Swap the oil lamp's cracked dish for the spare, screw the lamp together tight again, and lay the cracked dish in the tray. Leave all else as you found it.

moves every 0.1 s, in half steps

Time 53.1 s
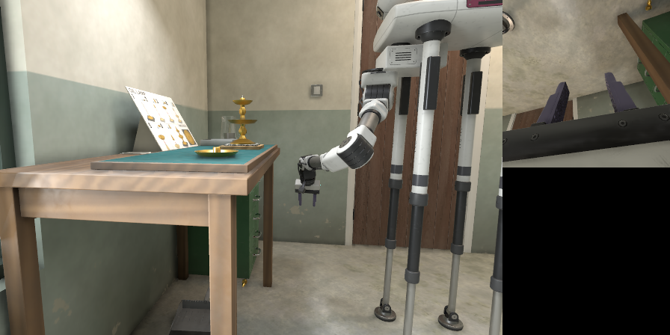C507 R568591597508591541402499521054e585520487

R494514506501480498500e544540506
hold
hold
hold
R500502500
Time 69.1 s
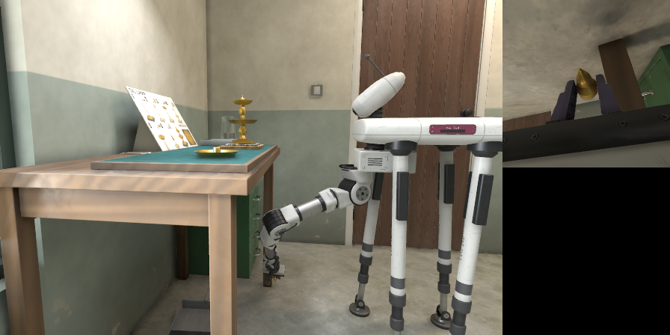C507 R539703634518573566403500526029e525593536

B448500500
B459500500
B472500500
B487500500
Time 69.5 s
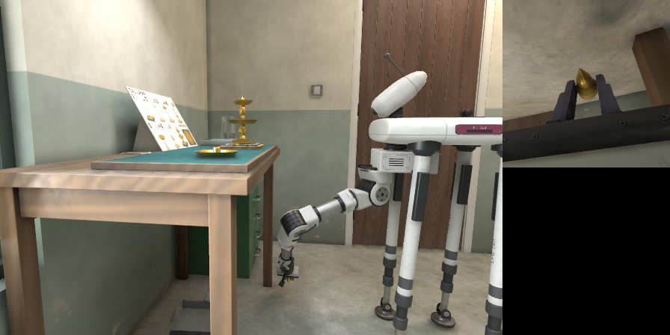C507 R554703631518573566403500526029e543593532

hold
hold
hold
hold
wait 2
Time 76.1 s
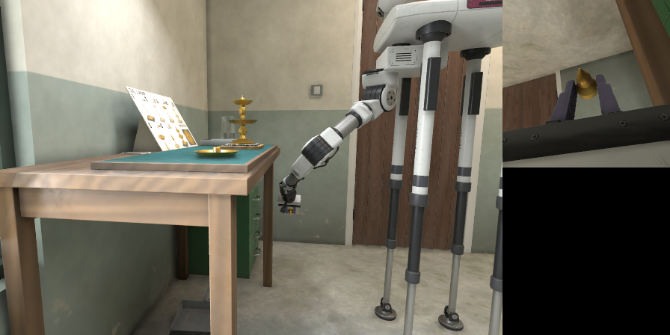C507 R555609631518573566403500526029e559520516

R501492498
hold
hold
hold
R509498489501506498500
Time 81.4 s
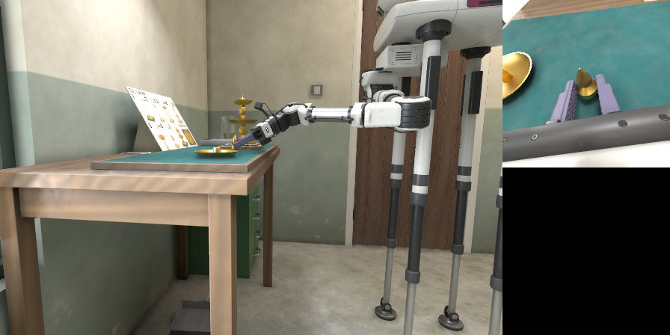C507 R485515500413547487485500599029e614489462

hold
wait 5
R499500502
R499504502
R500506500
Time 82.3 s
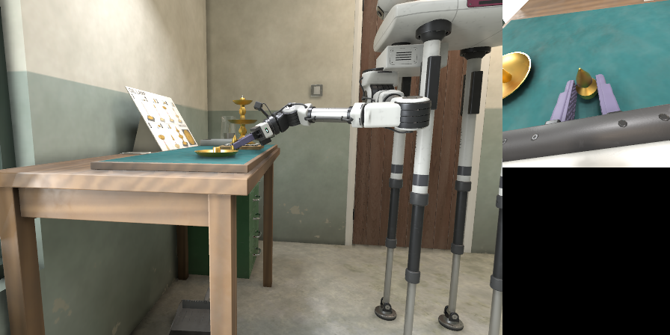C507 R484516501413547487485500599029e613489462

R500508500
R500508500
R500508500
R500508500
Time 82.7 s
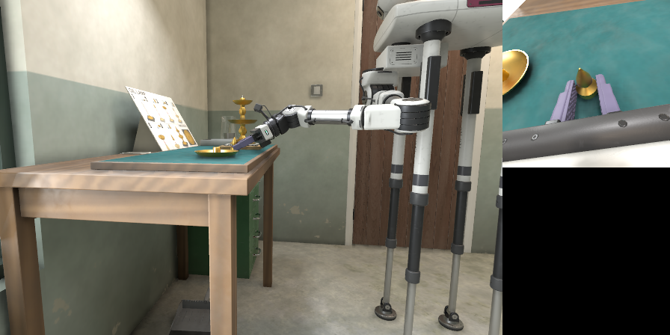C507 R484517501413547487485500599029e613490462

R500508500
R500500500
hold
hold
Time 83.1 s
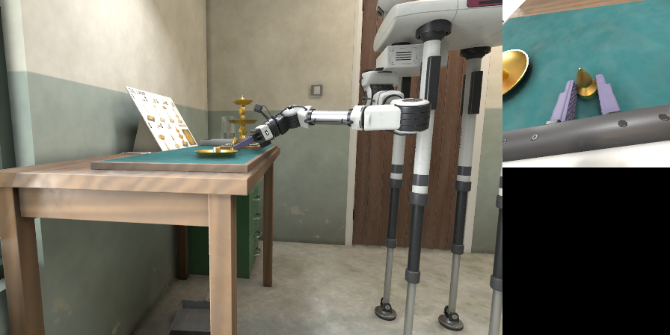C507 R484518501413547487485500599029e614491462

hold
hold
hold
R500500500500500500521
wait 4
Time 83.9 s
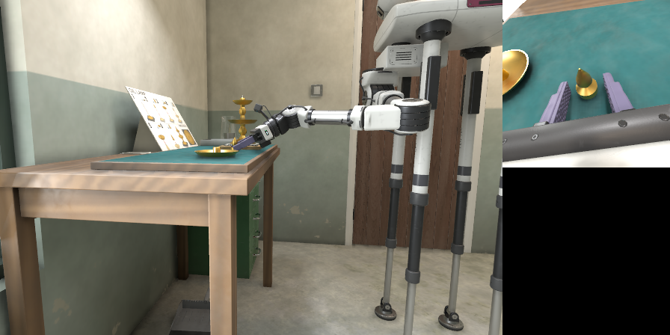C507 R484518501413547487485500599050e614491462

hold
R500498500
R500486500
R500470500
R499444502
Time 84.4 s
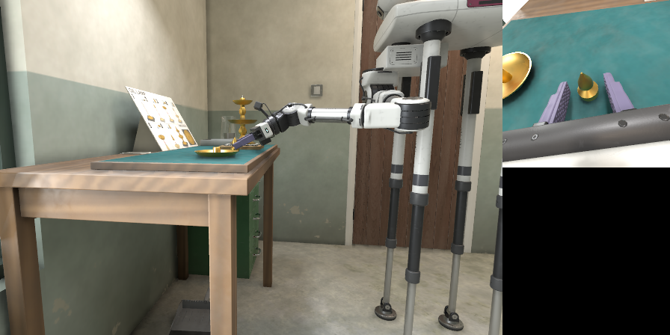C507 R484515500413547487485500599050e613489462

R499420502500500500489e489438491
R500404500501496494500
R503398499502490488500
R503398502504488484500
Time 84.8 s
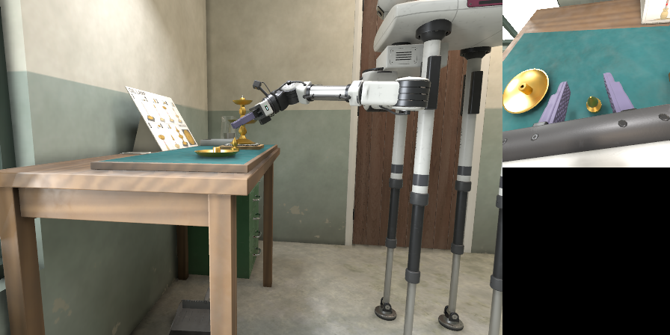C507 R485496500415551484482499598048e610474460

R503398506504488481500e468402508
R503400515504490477500e461396517
R503402527506494473500e456400526
R504410541506498469500
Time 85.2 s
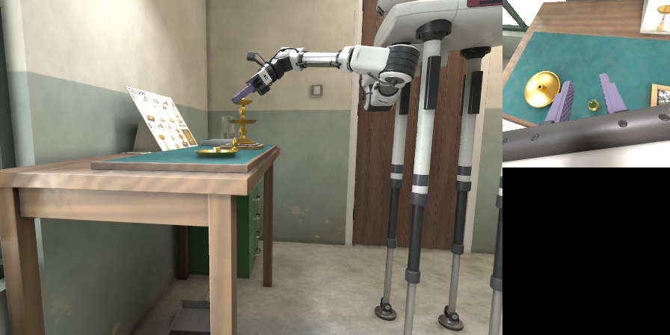C507 R485475503426564481475500597039e602453464

R507420557504500463500
R508432576505504459500
R509444587506510456500
R510460597506514453500
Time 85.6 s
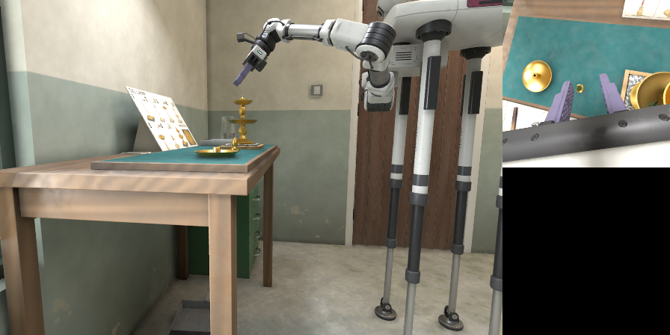C507 R487460518447583486479503598039e587436475

R511472604506516453500
R510486609506518453500
R511494607507520454500
R510500602507518458500
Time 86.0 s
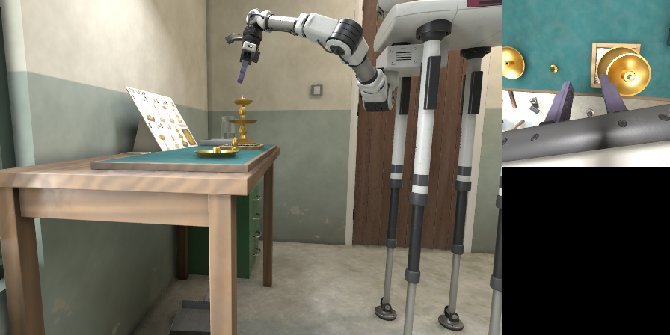C507 R489456540477597495493503600039e570430491

R510500593505518462500
R508500571505514471500
R506500547504508481500
R502502522502504492500
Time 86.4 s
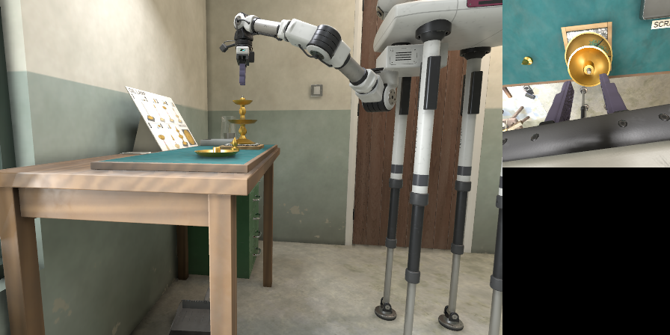C507 R491456556499600500503500600039e559429505

hold
R500500500500500500500
hold
R500500500
R498508499
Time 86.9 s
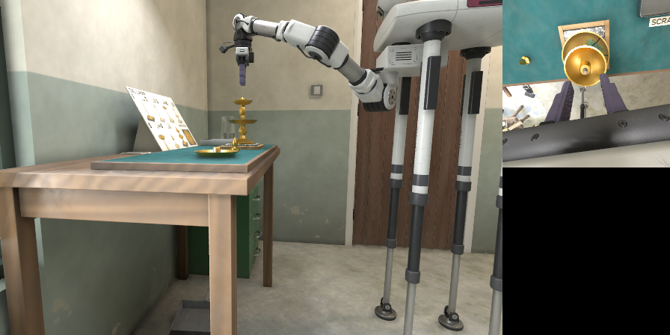C507 R491456557500600500504500600039e558429506

R499516497
R499530497
R499542497
R499554497
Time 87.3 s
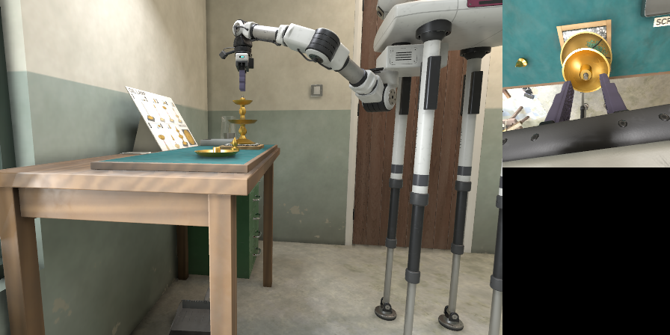C507 R491463556500600500504500600039e558432504

R498560499
R500550500
R500536500
R500518500
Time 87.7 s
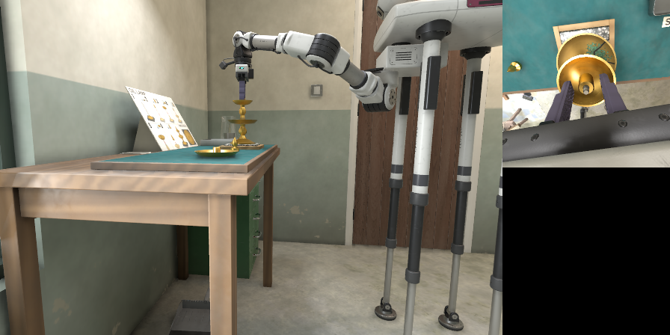C507 R491473556500600500504500600039e558437500

R500508500
Re496508500
hold
hold
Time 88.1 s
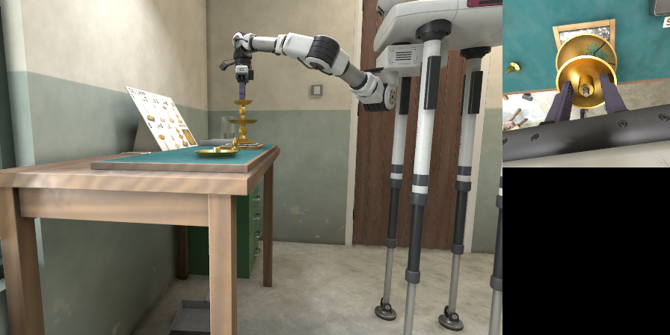C507 R491473556500600500504500600039e558438500

R500498500500500500473
hold
hold
hold
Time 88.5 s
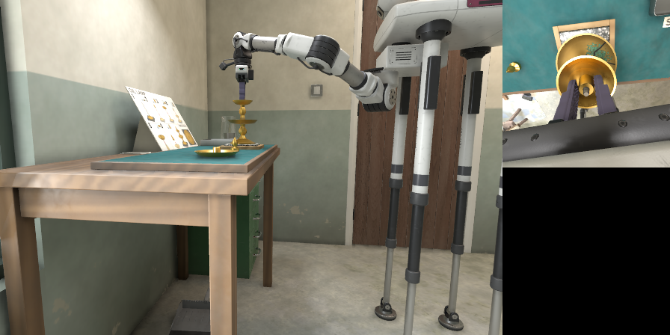C507 R491473556500600500504500600024e558438500

hold
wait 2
R500492500
R500480500
R502460501
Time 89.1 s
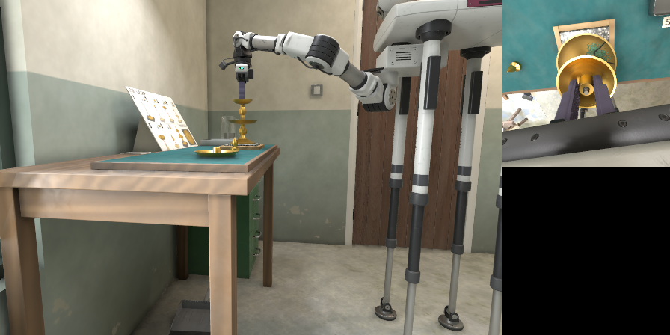C507 R491472556500600500504500600021e558437501

R502446501
R500440500
R501440503
R508442523
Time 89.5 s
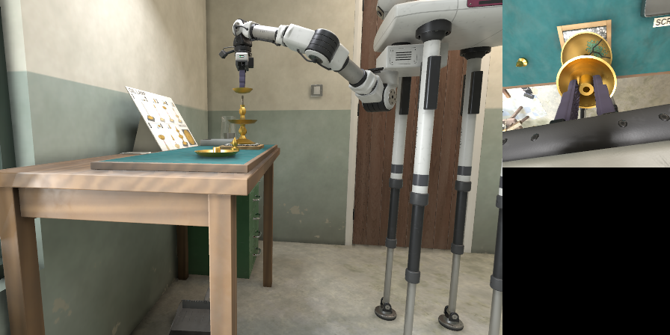C507 R491460556500600500504500600021e558432504

R517446548
R525466574
R531490588
R533510596
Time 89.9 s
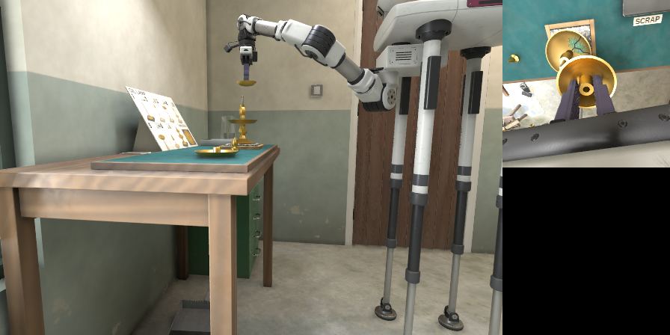C507 R496453570499600500504500600021e556427512

R533522596501500498500
R532536591
R528548585
R526562576
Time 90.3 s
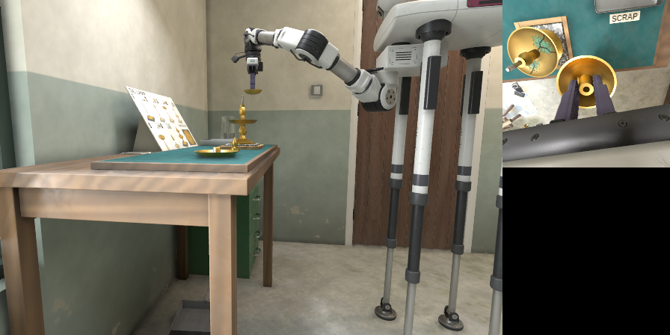C507 R502460589500600500504500600021e552428520

R523574565
R517584551
R513590539
R508596527
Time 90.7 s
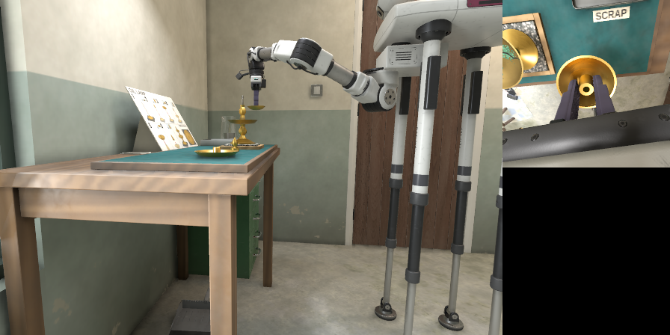C507 R506477601500600500504500600021e548435523

R505600519
R503602511e483554493
R503602504
R500598500
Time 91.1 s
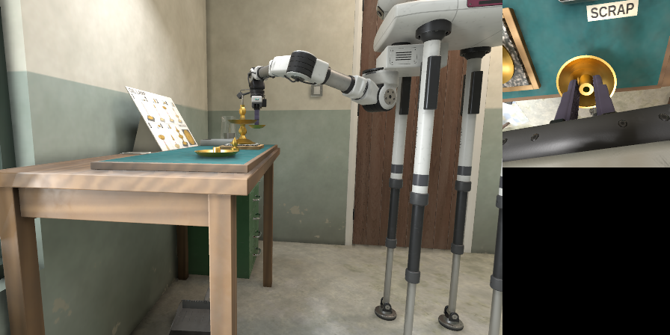C507 R507499604500600500504500600021e544445522

R500590500
R500570500
R500550500
R498528499
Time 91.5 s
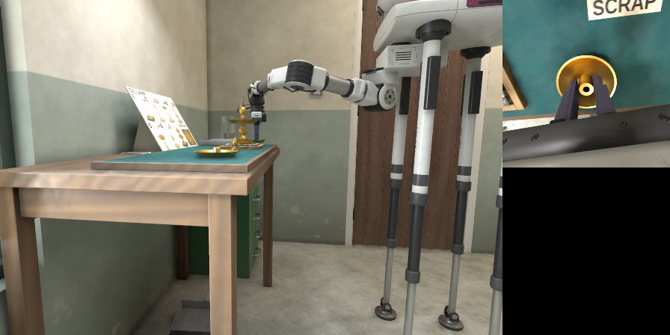C507 R507515604500600500504500600021e543453521

R500514500
R500506500
R500506500
hold
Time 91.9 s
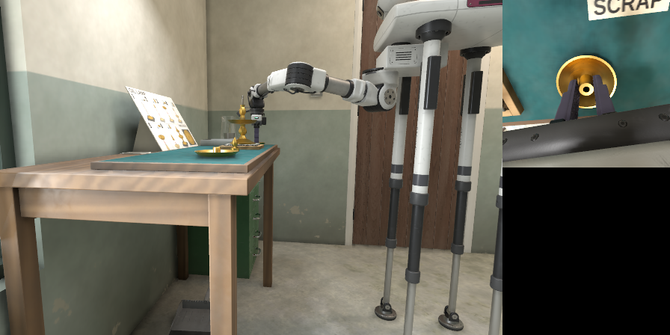C507 R507518604500600500504500600021e542454521

hold
R500500500
hold
hold
hold
R500498500
hold
hold
hold
R500500500500500500518
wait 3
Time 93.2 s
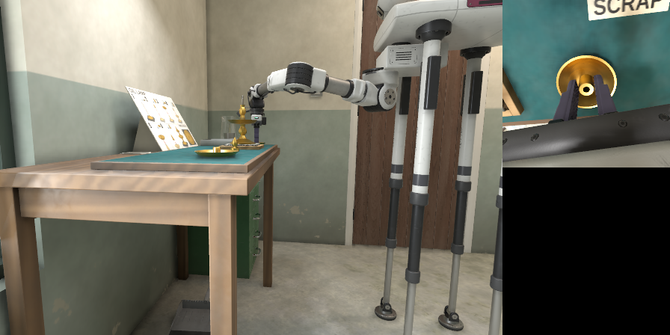C507 R507518604500600500504500600031e543454521

hold
hold
hold
R500494500
R500486500
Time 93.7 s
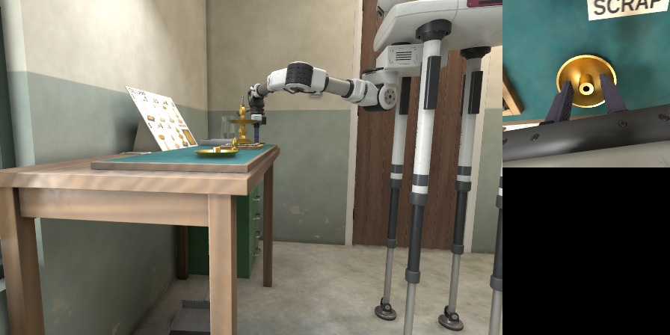C507 R507517604500600500504500600039e543454521

R500472500
R500456500500500500505
R502432501
R501412498
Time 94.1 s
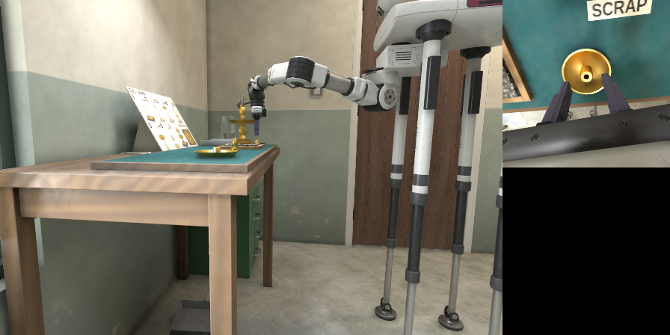C507 R507505604500600500504500600044e543449521

R501400498
R499398497
R498398492
R495400484
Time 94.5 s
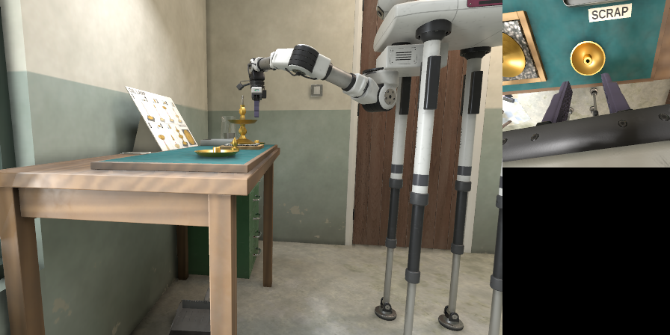C507 R507484602500600500504500600044e546439523

R493404471
R487410461
R482418446
R478428433
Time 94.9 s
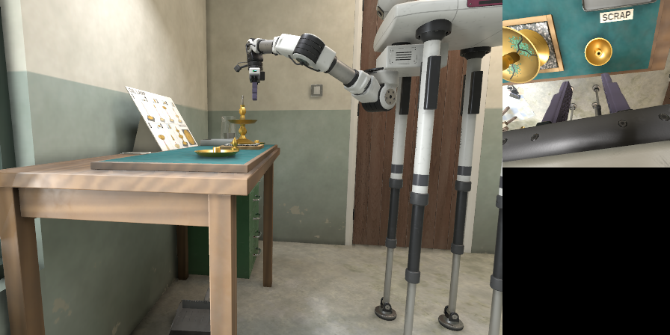C507 R504467595500600500504500600044e550431521

R473444421
R470458414
R468470409
R468482405
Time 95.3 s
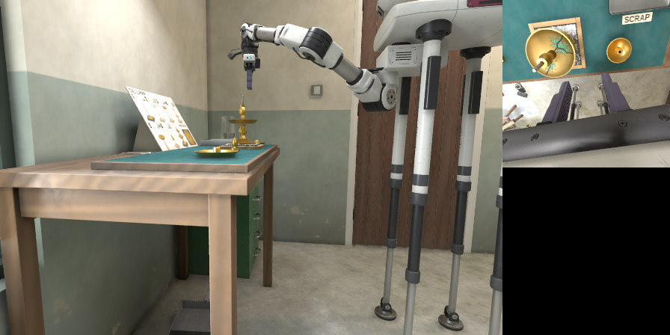C507 R497457575500600500504500600044e555428514

R467494404
R468508409
R476530432
R484548455
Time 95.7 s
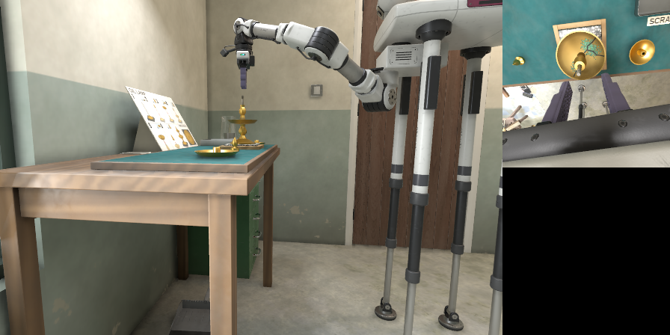C507 R492460558500600500504500600044e558430505

R492558477e498534474
R498560492
R498560499
R499560502
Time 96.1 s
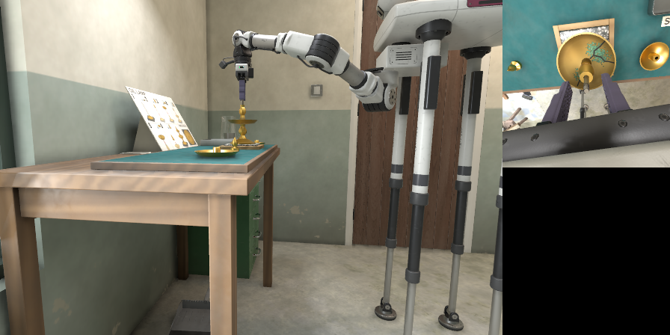C507 R491473556500600500504500600044e558437501

R500558500
R500556500
R500546500
R500532500
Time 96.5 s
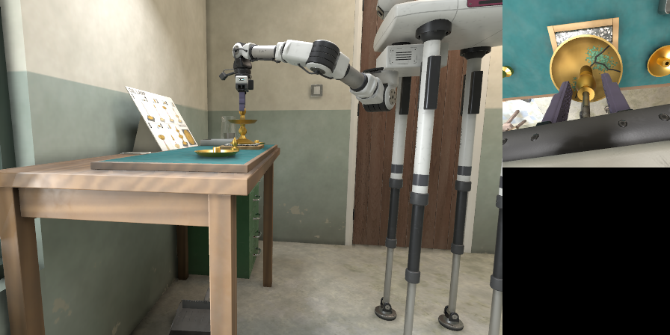C507 R491484556500600500504500600044e557442498

R500516500
hold
hold
hold
R500500500500500500473
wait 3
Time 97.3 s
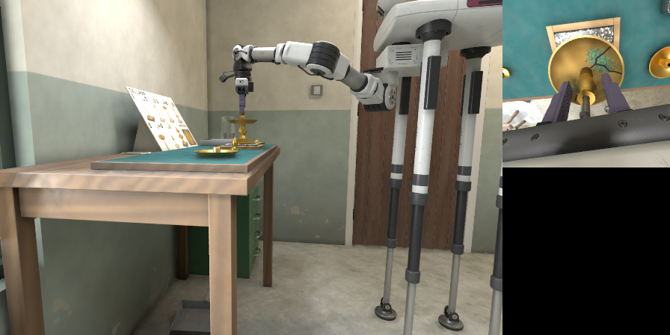C507 R491485556500600500504500600044e557443498

hold
hold
hold
hold
R500492500
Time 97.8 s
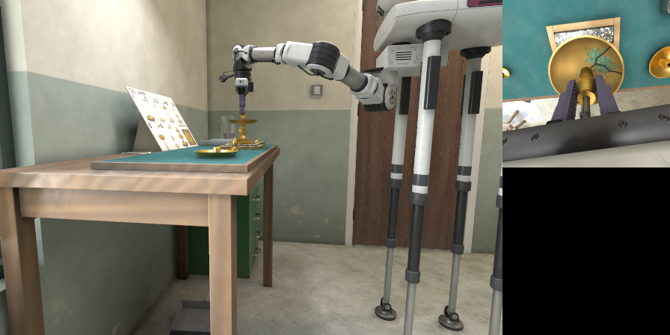C507 R491485556500600500504500600027e557443498

R500476500
R500456500
R502438501
R500426500
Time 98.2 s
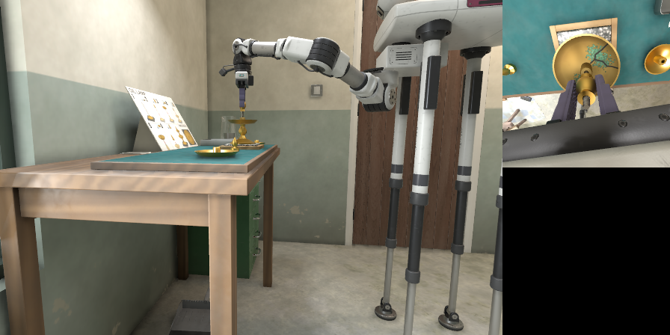C507 R491477556500600500504500600027e558439499

R500422500
R500424500
R502426501
R493430487
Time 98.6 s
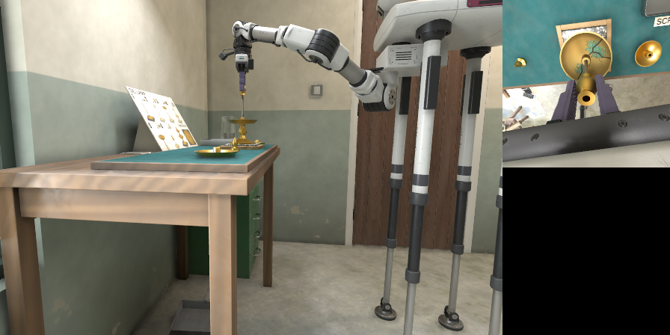C507 R491461556500600500504500600027e558432504

R480438462
R465458435
R454484415
R448510405
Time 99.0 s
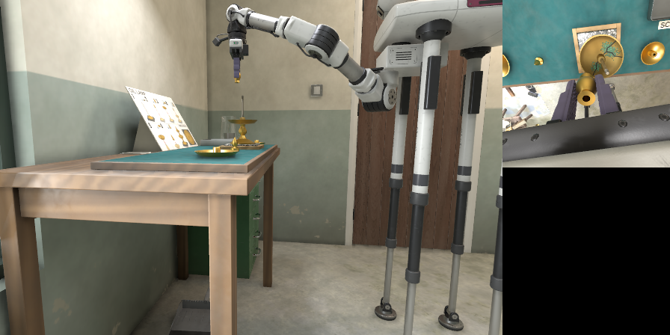C507 R485452544500600500504500600027e558429507

R448530405
R451548411
R455564420
R462580433
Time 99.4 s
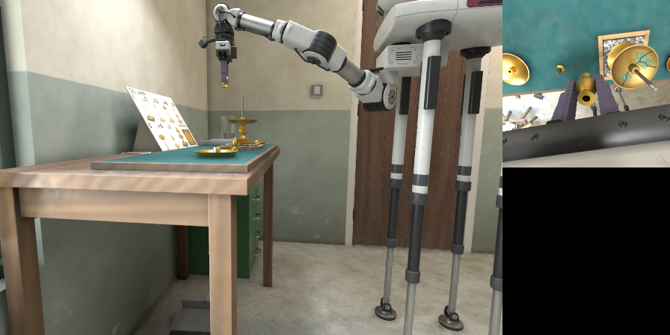C507 R474461526501600500504500600027e556434505

R468594446
R478604458
R486608472
R490608481
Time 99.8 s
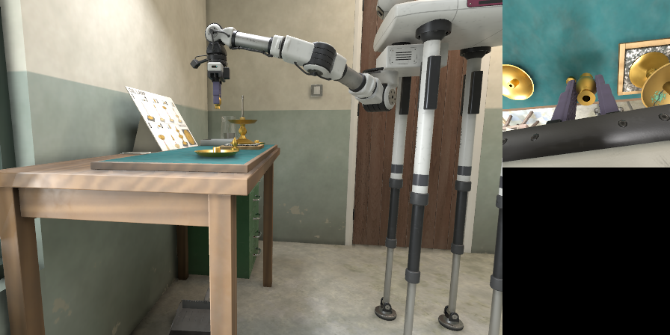C507 R470482516501600500504500600027e555444500

R493610492
R497610496
R498606499
R500590500
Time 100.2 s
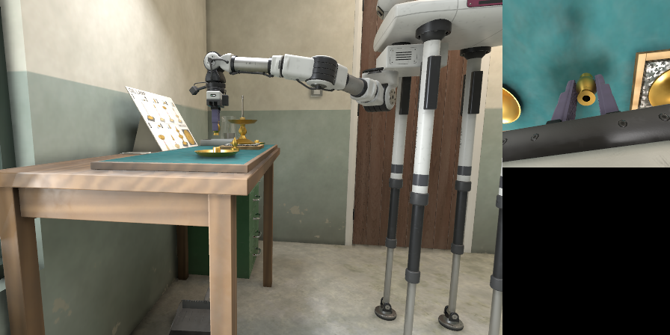C507 R469503515500600500504500600027e556456495

R500566500
R500542500
R500522500
R500510500
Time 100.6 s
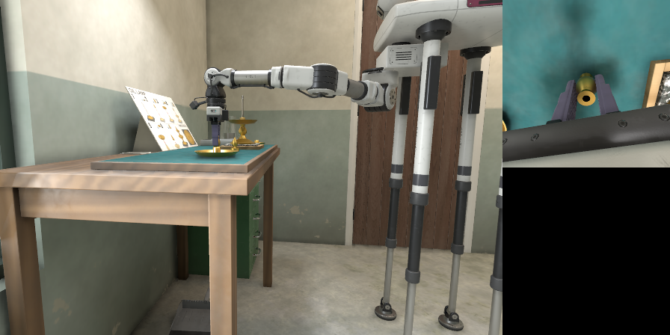C507 R469516515500600500504500600027e556461494

R500506500
R500504500
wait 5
R502498501
hold
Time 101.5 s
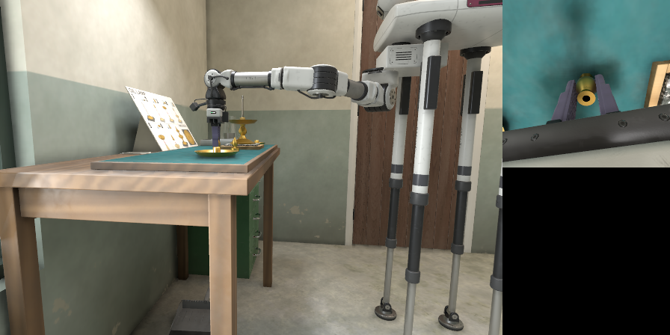C507 R469517515500600500504500600027e556461493

hold
hold
R501500498
R501504498
R500506500
R500500500
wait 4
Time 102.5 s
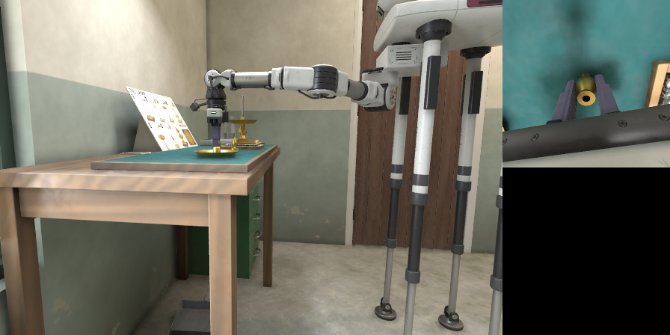C507 R469517515500600500504500600027e556461493

hold
R500500500500500500517
hold
hold
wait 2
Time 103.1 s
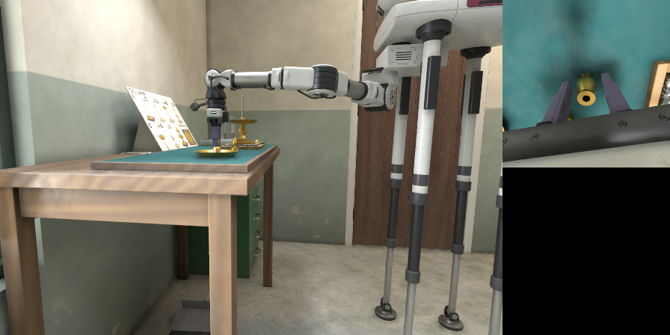C507 R469517515500600500504500600044e556461493

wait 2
R500490500
R500476500
R499452502
R499432502500500500497
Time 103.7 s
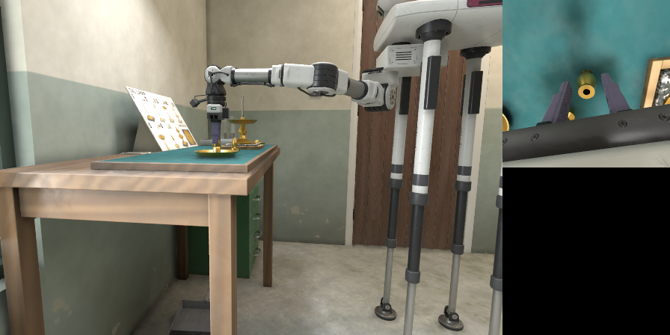C507 R469514515500600500504500600044e556459494

R500412500500500504500
R500402500500500512500
R500396504500500516500
R501394510500500516500
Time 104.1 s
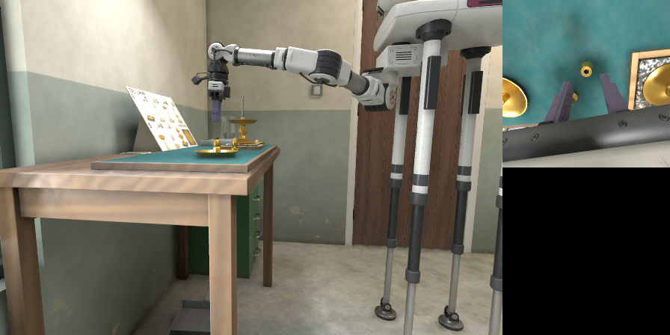C507 R469492515493600500504500600041e559449493

R505396516500500516500
R511398525502500517500
R520406538503500520500
R526414551502500522500
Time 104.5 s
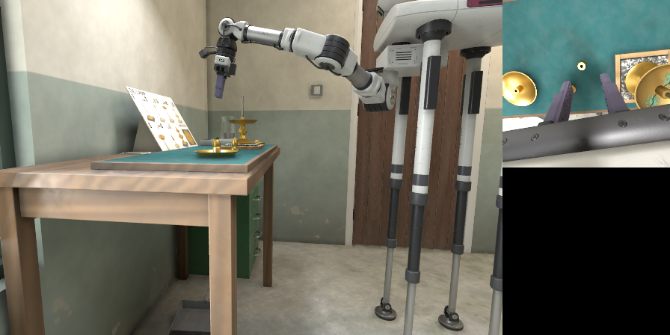C507 R471471521480598501504500600041e564439491

R533428564500500521500
R539442574500502521500
R546458583501502519500e518490487
R548472586502500517500e506510490
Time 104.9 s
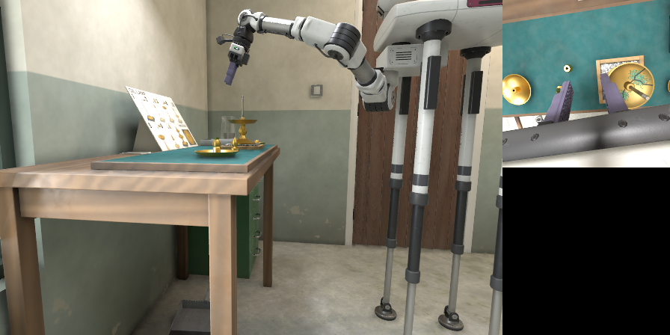C507 R479458536465594501505501600041e570433489

R550488587502500517500e501510494
R548500586501500514500e504500497
R539520570500500512500
R527544550501500507500
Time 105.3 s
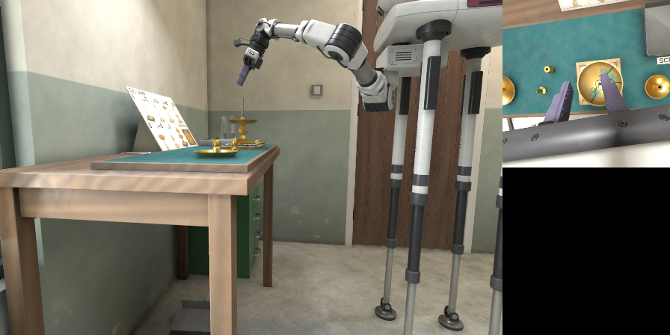C507 R488457553455589501504501600041e571434488

R514562524
R504564509502500501500
R500564500
R500564500
